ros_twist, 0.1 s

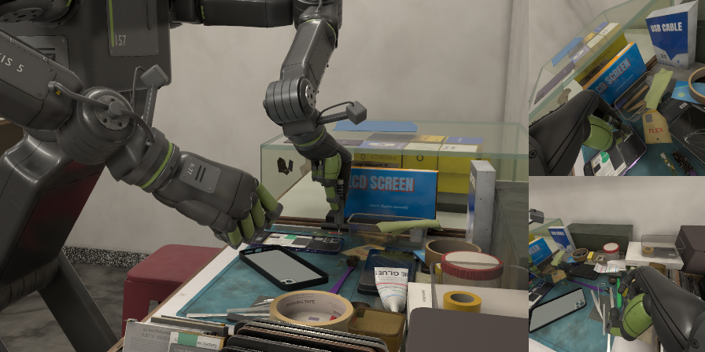R 370 -243 135, 0 65 -76, 100 0 0, 16, tips 17 25 107, 17 69 108, 6 44 74, -10 40 66, -21 39 59. L 430 92 85, 9 2 -100, -25 -97 -5, 1, tips 17 -34 124, 16 -56 126, 6 -45 62, -10 -44 55, -20 -38 54. Base. Camera 609 -901 349, -29 93 -21, 95 30 -1

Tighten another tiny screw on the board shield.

right_twist: {linear: {x: 0.000, y: 0.000, z: 0.000}, angular: {x: 0.00, y: 0.00, z: 0.00}}
right_gripper: {position: 0.016}
right_thumb: {thumb_x: 0.000, thumb_y: 0.000, thumb_z: 0.000}
right_index: {index_x: 0.000, index_y: 0.000, index_z: 0.000}
right_middle: {middle_x: 0.000, middle_y: 0.000, middle_z: 0.000}
right_ring: {ring_x: 0.000, ring_y: 0.000, ring_z: 0.000}
right_little: {little_x: 0.000, little_y: 0.000, little_z: 0.000}
left_twist: {linear: {x: 0.000, y: 0.000, z: 0.000}, angular: {x: 0.00, y: 0.00, z: 0.00}}
left_gripper: {position: 0.000}
left_thumb: {thumb_x: 0.000, thumb_y: 0.000, thumb_z: 0.000}
left_index: {index_x: 0.000, index_y: 0.000, index_z: 0.000}
left_middle: {middle_x: 0.000, middle_y: 0.000, middle_z: 0.000}
left_ring: {ring_x: 0.000, ring_y: 0.000, ring_z: 0.000}
left_little: {little_x: 0.000, little_y: 0.000, little_z: 0.000}
cmd_vel: {linear: {x: 0.000, y: 0.000}, angular: {z: 0.00}}
